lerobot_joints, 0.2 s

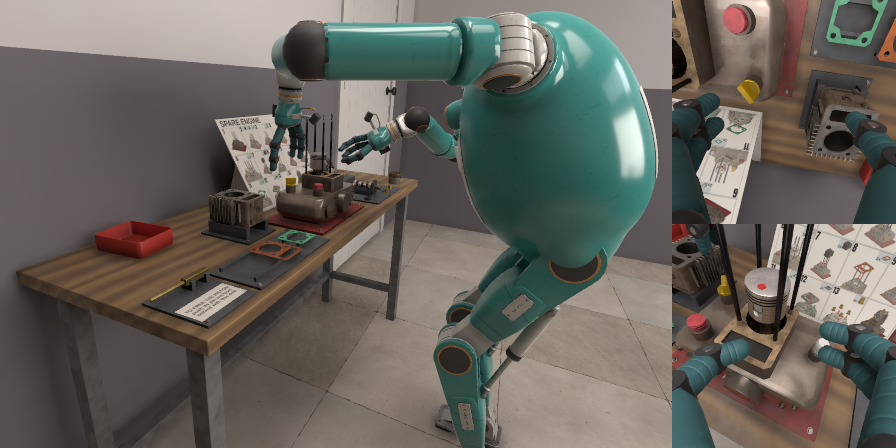R joints 44 38 -44 135 -3 -77 131, 484 -57 856, 82 30 -49, 42 -89 16, 58, tips 0 -37 136, 12 37 140, -12 37 140. L joints 96 57 -68 94 84 -81 -27, 560 141 870, 12 -8 -99, -7 99 -9, 110, tips 0 64 145, 12 -63 146, -12 -62 147. Torso joints 419. Base. Camera 7 1038 1063, 39 -86 -33, -91 -42 4
{"right_j1.pos": 43.8, "right_j2.pos": 38.2, "right_j3.pos": -44.0, "right_j4.pos": 135.2, "right_j5.pos": -2.6, "right_j6.pos": -77.0, "right_j7.pos": 130.9, "right_grip.pos": 46, "right_thumb_x.pos": 0.0, "right_thumb_y.pos": -37.4, "right_thumb_z.pos": 135.9, "right_index_x.pos": 11.5, "right_index_y.pos": 37.1, "right_index_z.pos": 140.0, "right_middle_x.pos": -11.5, "right_middle_y.pos": 37.3, "right_middle_z.pos": 139.8, "left_j1.pos": 96.0, "left_j2.pos": 56.6, "left_j3.pos": -68.3, "left_j4.pos": 94.4, "left_j5.pos": 84.1, "left_j6.pos": -81.3, "left_j7.pos": -26.8, "left_grip.pos": 87, "left_thumb_x.pos": 0.0, "left_thumb_y.pos": 64.2, "left_thumb_z.pos": 145.4, "left_index_x.pos": 11.5, "left_index_y.pos": -62.9, "left_index_z.pos": 146.4, "left_middle_x.pos": -11.5, "left_middle_y.pos": -62.5, "left_middle_z.pos": 146.7, "t1.pos": 418.7, "forward.pos": 0.0, "left.pos": 0.0, "turn_left.pos": 0.0}

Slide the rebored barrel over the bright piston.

{"right_j1.pos": 55.1, "right_j2.pos": 49.6, "right_j3.pos": -44.0, "right_j4.pos": 139.3, "right_j5.pos": 19.4, "right_j6.pos": -85.5, "right_j7.pos": 114.3, "right_grip.pos": 80, "right_thumb_x.pos": 0.0, "right_thumb_y.pos": -59.7, "right_thumb_z.pos": 145.3, "right_index_x.pos": 11.5, "right_index_y.pos": 59.7, "right_index_z.pos": 146.5, "right_middle_x.pos": -11.5, "right_middle_y.pos": 59.8, "right_middle_z.pos": 146.5, "left_j1.pos": 93.4, "left_j2.pos": 59.7, "left_j3.pos": -69.6, "left_j4.pos": 96.4, "left_j5.pos": 76.5, "left_j6.pos": -75.6, "left_j7.pos": -28.3, "left_grip.pos": 88, "left_thumb_x.pos": 0.0, "left_thumb_y.pos": 63.8, "left_thumb_z.pos": 145.7, "left_index_x.pos": 11.5, "left_index_y.pos": -62.7, "left_index_z.pos": 146.5, "left_middle_x.pos": -11.5, "left_middle_y.pos": -62.8, "left_middle_z.pos": 146.6, "t1.pos": 418.2, "forward.pos": 0.1, "left.pos": 0.0, "turn_left.pos": 0.0}
